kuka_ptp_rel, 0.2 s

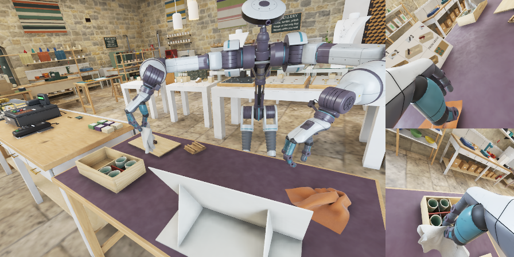R joints 111 77 -91 102 56 -86 85, 681 -595 1084, -1 4 -100, 52 -85 -4, 0, tips 21 46 153, 33 63 155, 5 61 155. L joints 106 45 -99 98 92 -41 -10, 742 91 973, 1 -1 -100, -51 86 -1, 40, tips 21 -28 153, 30 -88 155, 6 -88 154. Torso joints 503. Base. Camera 1463 -105 1421, -88 -26 -39, -24 97 -11

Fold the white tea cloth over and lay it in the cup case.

R: PTP_REL {A1 -0.83, A2 4.68, A3 0.91, A4 0.36, A5 0.67, A6 5.40, A7 -8.00}
L: PTP_REL {A1 -0.02, A2 0.03, A3 0.01, A4 -0.02, A5 0.05, A6 0.01, A7 -0.07}
L: GRIP(40.0)
